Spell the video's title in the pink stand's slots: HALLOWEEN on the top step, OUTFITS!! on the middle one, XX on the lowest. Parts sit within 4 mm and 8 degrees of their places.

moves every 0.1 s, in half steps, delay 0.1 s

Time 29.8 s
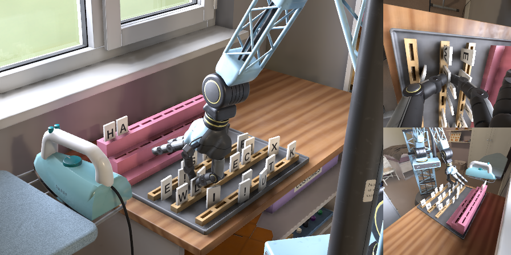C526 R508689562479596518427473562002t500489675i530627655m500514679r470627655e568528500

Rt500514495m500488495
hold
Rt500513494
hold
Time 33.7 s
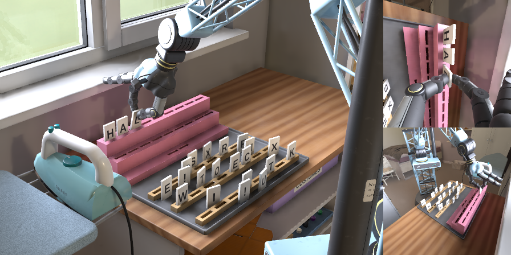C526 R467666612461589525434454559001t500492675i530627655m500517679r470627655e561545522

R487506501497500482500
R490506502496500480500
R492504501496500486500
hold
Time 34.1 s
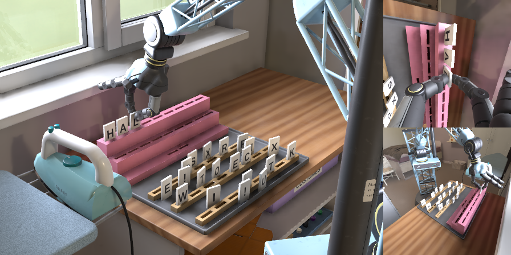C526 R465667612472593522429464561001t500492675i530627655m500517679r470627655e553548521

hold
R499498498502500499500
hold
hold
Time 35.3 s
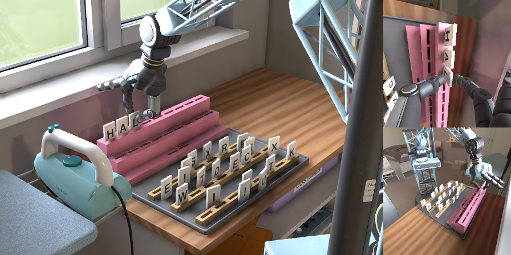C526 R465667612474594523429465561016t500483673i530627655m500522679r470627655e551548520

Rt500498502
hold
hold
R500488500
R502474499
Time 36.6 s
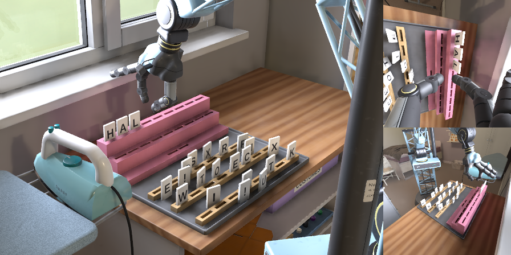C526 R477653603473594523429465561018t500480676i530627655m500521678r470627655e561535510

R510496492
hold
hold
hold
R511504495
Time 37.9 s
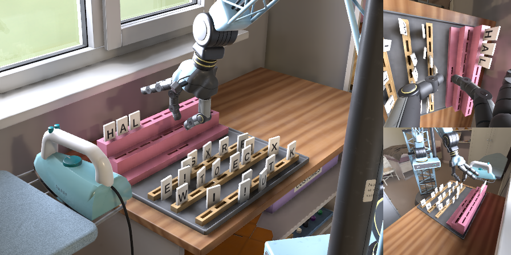C526 R501661590474594522429466561018t500480676i530627655m500521678r470627655e574527501

R592538455494500496500
R594538454496500495500
R591540453496500495500
R587540455496500495500
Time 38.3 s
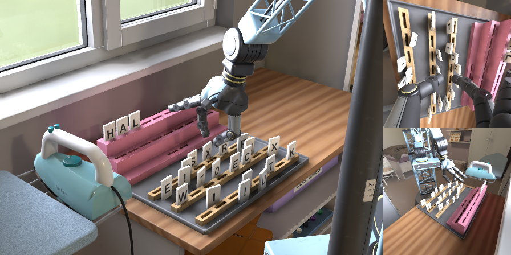C526 R520669580477595519428470562018t500480676i530627655m500521678r470627655e582523498

R583540459
R568536465
R554530473
R534524482
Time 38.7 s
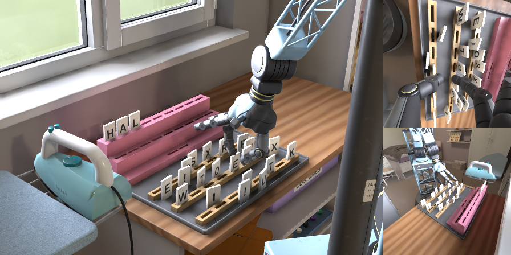C526 R536677572478596518427472562018t500480676i530627655m500521678r470627655e589522496

R518520490
R507510497
R502504499
hold
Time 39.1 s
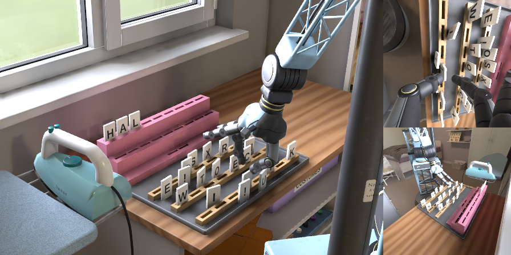C526 R541681569478596518427472562018t500480676i530627655m500521678r470627655e591522497

hold
hold
R500510500
R500522500
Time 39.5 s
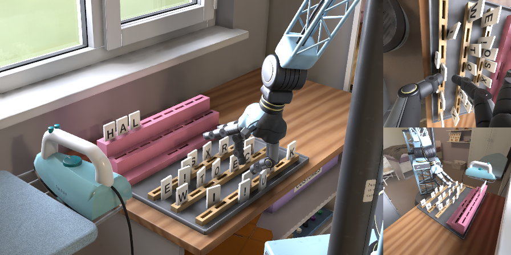C526 R541681569479596518427472563018t500480676i530627655m500521678r470627655e591522497

R501530502
R502530499
R502524499
R500518500
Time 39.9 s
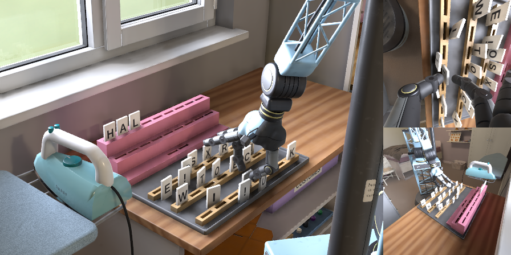C526 R541687569479596518427472563018t500480676i530627655m500521678r470627655e590524502

hold
R500502500
hold
hold
Rt500512498m500493500
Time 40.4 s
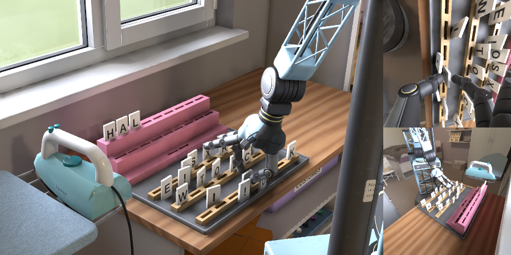C526 R541689569479596518427472563018t500480676i530627655m500521678r470627655e590525504

hold
Rm500492499
Rm500491498
Rt500506498m500490497
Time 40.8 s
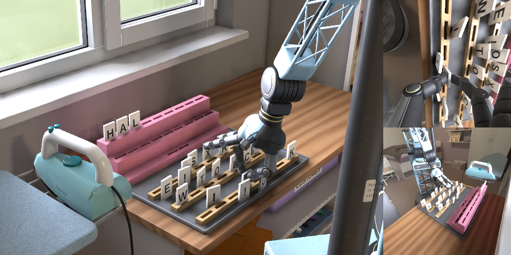C526 R541689569479596518427472563004t500489675i530627655m500515679r470627655e590525504

Rt500509497
Rt500511496
Rt500512495
Rt500512495m500491497
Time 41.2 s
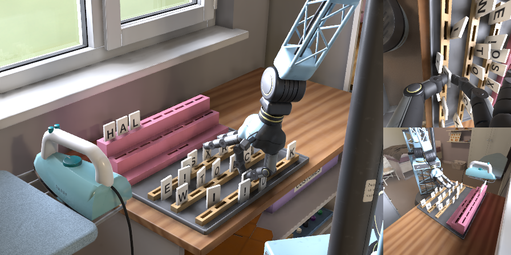C526 R541689569479596518427472563002t500490675i530627655m500515679r470627655e590525504

hold
hold
R500482500
R496464502499502498500
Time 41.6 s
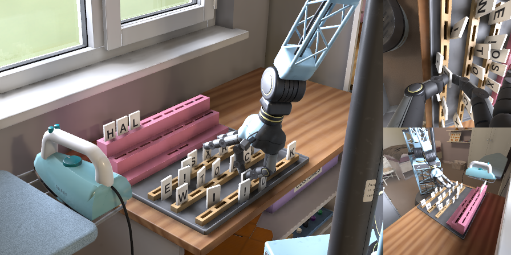C526 R541689569479596518427472563002t500492674i530627655m500517679r470627655e590525504

R480448515
R457444531500500500500
R435446551502498504500
R423454560503500507500
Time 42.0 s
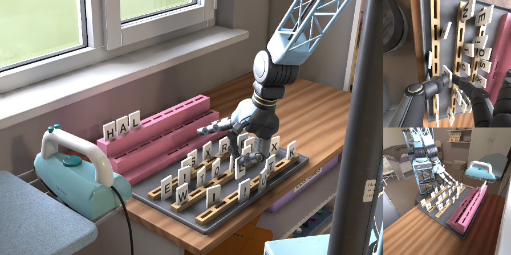C526 R536678574479596518427472563002t500492674i530627655m500517679r470627655e588523498

R415462566504500509500
R414466569506500510500
R413468567508500514500
R413470567506500515500
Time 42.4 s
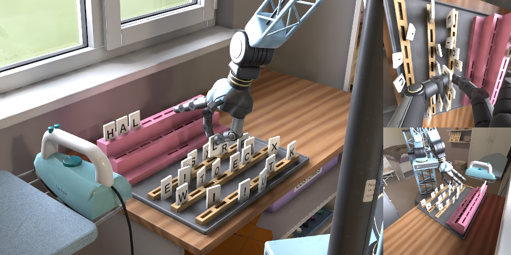C526 R518670587473594521429466562002t500492674i530627655m500517679r470627655e584525502

R413472567506500515500
R411474567508500514500
R412476569508500514500
R413480571505500513500
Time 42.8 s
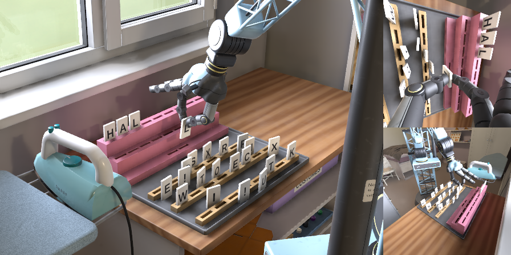C526 R500664601465590524433457560002t500492674i530627655m500517679r470627655e580530510

R414484569505500511500
R416488563
R428494556504500505500
R441504546
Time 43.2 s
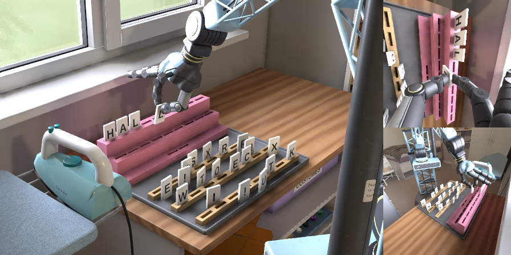C526 R482661615460588526435453559002t500492674i530627655m500517679r470627655e572538519

R463510531
R481512517
R494506507
hold
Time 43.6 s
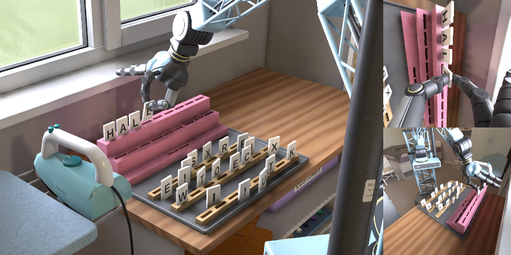C526 R475663620459587527435452559002t500492674i530627655m500517679r470627655e566545524

R500500500
hold
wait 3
R500502500
R500504500
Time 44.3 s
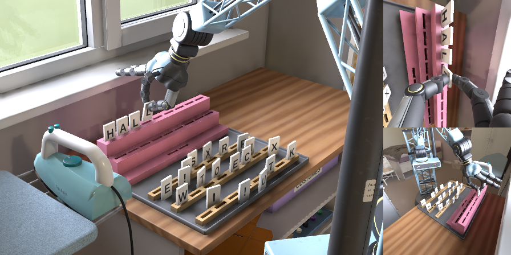C526 R475663621459587527436451559002t500492674i530627655m500517679r470627655e566545525

R502506499501498502500
R502508499
R503510501500500500500
R499508503499500498500
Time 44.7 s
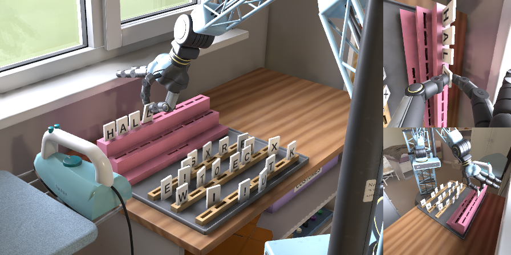C526 R475664621458587527435451558002t500492674i530627655m500517679r470627655e567545525

R497508503498500494500
R496506502496500491500
R492506501496502486500
R490506502498502484500
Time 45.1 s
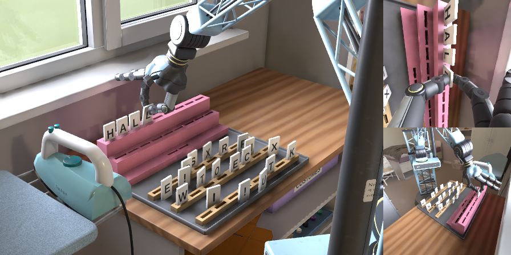C526 R475666621462589525433455559001t500494673i530627655m500518680r470627655e564547526

R488506503497500482500
R492506501498500486500
hold
hold
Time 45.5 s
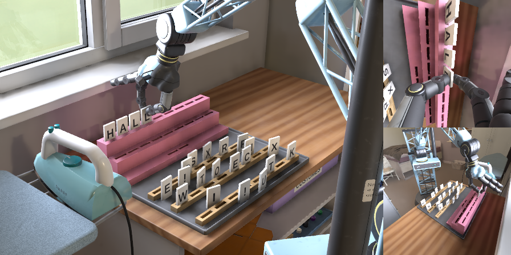C526 R473668621472593524429463560001t500495673i530627655m500519680r470627655e555549524

R501498502
Rt500494502m500497498
Rt500488501m500505499
Rt500489501m500505499
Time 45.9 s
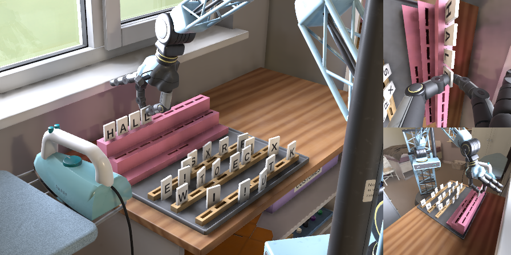C526 R473667621472593524429463560003t500492674i530627655m500519680r470627655e555549524

Rt500490500m500505499
Rt500492501m500501498
Rt500495501m500498499
Rt500498501
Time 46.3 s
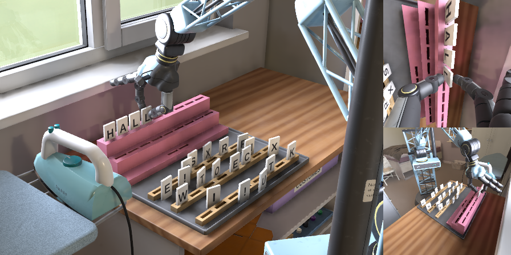C526 R473667621472593524429463560019t500481675i530627655m500523678r470627655e555549524

hold
Rm500499500
hold
hold
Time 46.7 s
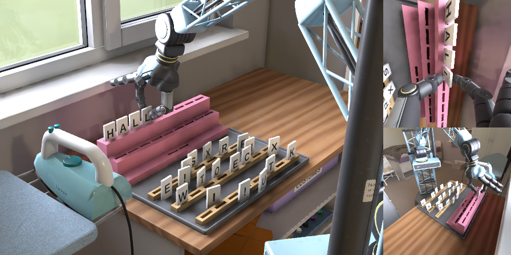C526 R473667621472593524429463560018t500479676i530627655m500521678r470627655e555549524

R500484500
R505468496
R528460480
R555468460497498499500
R578490443497492497500
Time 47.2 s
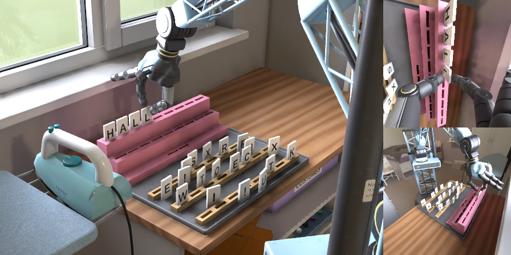C526 R475663620472593524429463560018t500479676i530627655m500521678r470627655e557546521

R588512435496488495500
R591530432495484493500
R590534434495484493500
R590540434494484492500
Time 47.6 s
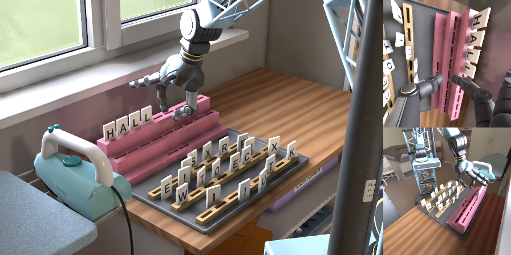C526 R492664607473594521424466555018t500479676i530627655m500521678r470627655e568537515

R588542435494484492500
R584546437495486493500
R579546441496488495500
R568544450
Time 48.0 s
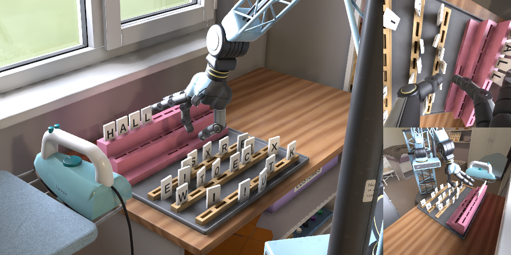C526 R509672594475596515417471547018t500479676i530627655m500521678r470627655e578532512

R553538461497498499500
R533530475
R519522488
R507512495
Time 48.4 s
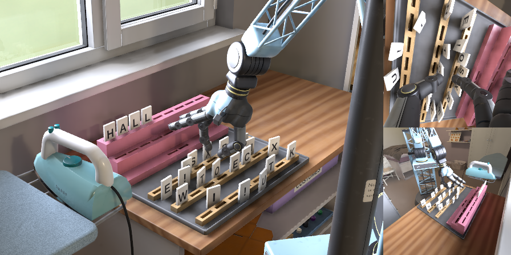C526 R521680586476596514415472545018t500479676i530627655m500521678r470627655e584530511

hold
R500500500
hold
hold
R500510500
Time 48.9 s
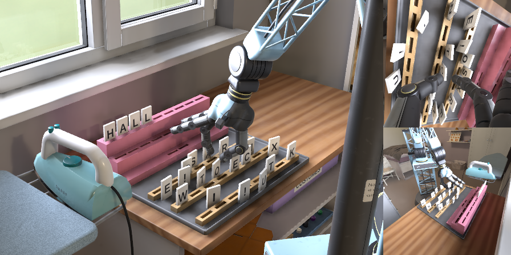C526 R522682585476596513415473545018t500479676i530627655m500521678r470627655e584531512

R501522502
R501530502500502500500
R503530501
R502524499
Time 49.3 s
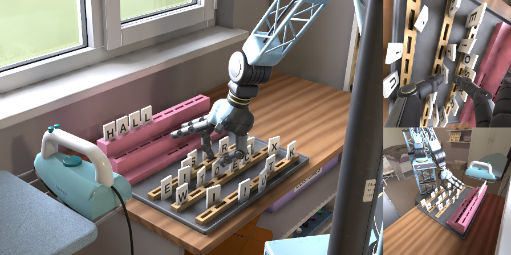C526 R522686585476596513416473546018t500479676i530627655m500521678r470627655e583533514

R500518500
hold
hold
hold
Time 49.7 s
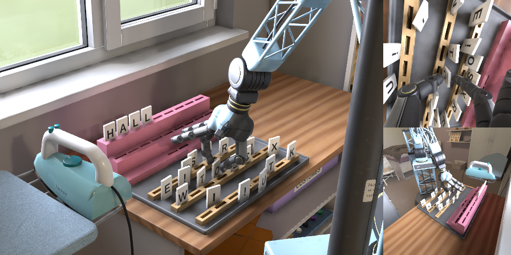C526 R522690585476596513416473546018t500479676i530627655m500521678r470627655e582534517

R500500500t500512498m500495501
Rm500493500
Rm500492499
Rm500491498
Rt500505499m500491497
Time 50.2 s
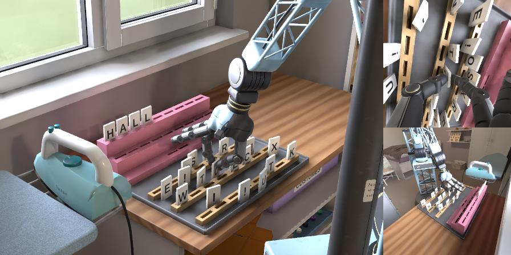C526 R522690585476596513416473546004t500489674i530627655m500516678r470627655e582534517

Rt500508498
Rt500510497
Rt500511497
Rt500511496
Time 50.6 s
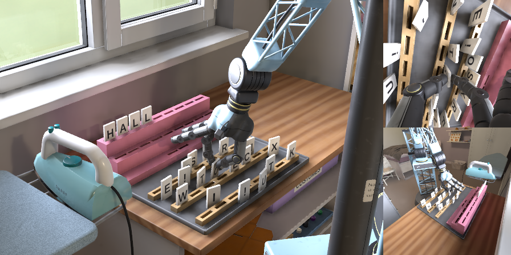C526 R522690585476596513416473546002t500490675i530627655m500515679r470627655e582534517

Rm500490497
hold
hold
R500482500
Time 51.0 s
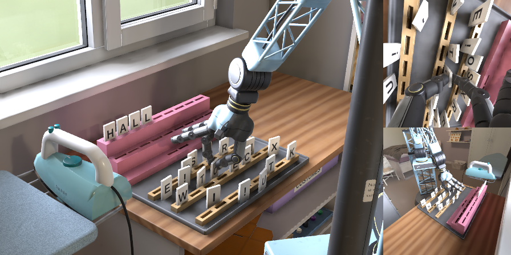C526 R522690585476596513416473546002t500493675i530627655m500517679r470627655e582534517

R497464503498502501500
R484442518499502503500
R470434538502502504500
R453436559503506507500
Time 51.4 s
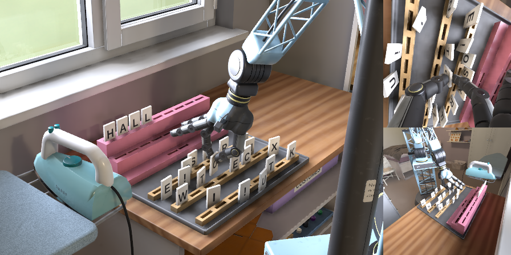C526 R520683586475596513416472547002t500493675i530627655m500518679r470627655e583532514

R441442570503512512500
R433450578504514516500
R429454579506516519500
R430458581508516520500
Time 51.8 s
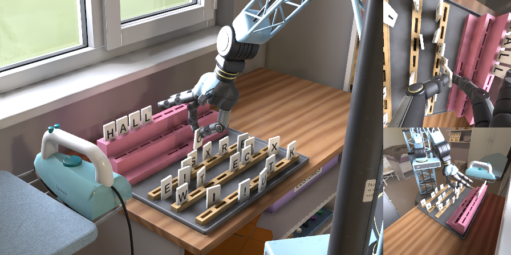C526 R509671600470594517422465552002t500493675i530627655m500518679r470627655e582533515

R430464581508516518500e477526529
R430470581506512515500e470530532
R428476578505510513500e467536535
R438488569e467538535
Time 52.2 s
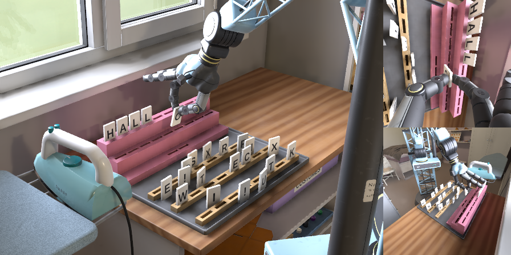C526 R494663617461589524432455558002t500493675i530627655m500518679r470627655e577539521

R451500553e468538533
R466508534e476528525
R480512519e485520515
Re494508507
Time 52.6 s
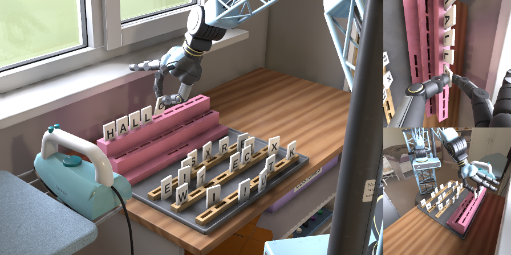C526 R484662628459587526435452559002t500493675i530627655m500518679r470627655e570546528

R499502503
hold
hold
hold
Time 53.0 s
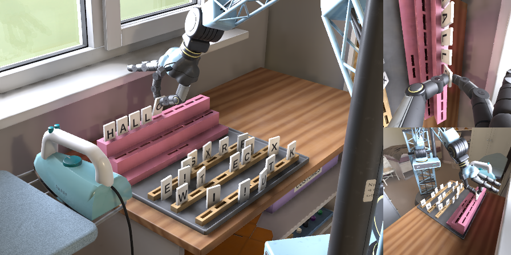C526 R483663629459587527435451559002t500493675i530627655m500518679r470627655e570547528

hold
hold
R501500502497500497500
R502500504492500492500
R501502502492498490500
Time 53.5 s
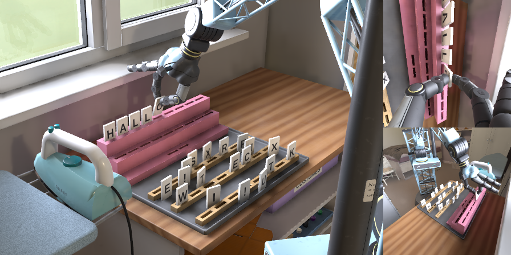C526 R483663630460588525435453559002t500493675i530627655m500518679r470627655e569547529

R498504501
R503506501499500498500
R503508503
R501510502
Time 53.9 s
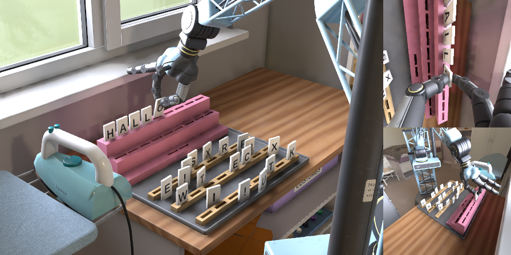C526 R483664630463590523433457560002t500493675i530627655m500518679r470627655e567549529

R501508502
R499508503498500496500
R494506502498502490500
R490508502498502484500
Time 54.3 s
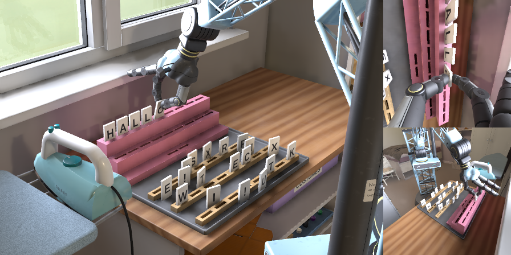C526 R483666631464591522432459561002t500493675i530627655m500518679r470627655e566550530

R487508499497500482500
R490506502497500482500
R492504501496500486500
hold
